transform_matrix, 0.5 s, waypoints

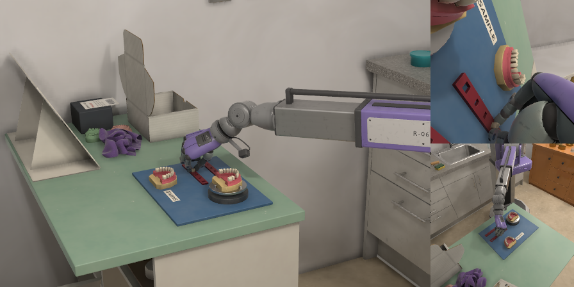R 721 -469 25, 11 -56 -82, 98 19 0, 0, tips 15 39 123, 18 59 121, 6 37 87, -8 31 78, -18 32 70. Base. Camera 889 1336 812, -12 -92 -37, -99 14 -2
matrix: -0.155 0.982 0.105 0.721 0.805 0.188 -0.562 -0.469 -0.572 -0.003 -0.820 0.025; gripper: 0.000; thumb: 0.015 0.039 0.123; index: 0.018 0.059 0.121; middle: 0.006 0.037 0.087; ring: -0.008 0.031 0.078; little: -0.018 0.032 0.070
base: 0.000 0.000 0.000

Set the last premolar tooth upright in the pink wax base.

matrix: -0.156 0.982 0.105 0.721 0.805 0.188 -0.562 -0.468 -0.572 -0.003 -0.820 0.028; thumb: 0.016 0.046 0.120; index: 0.018 0.055 0.120; middle: 0.006 0.036 0.087; little: -0.018 0.033 0.070
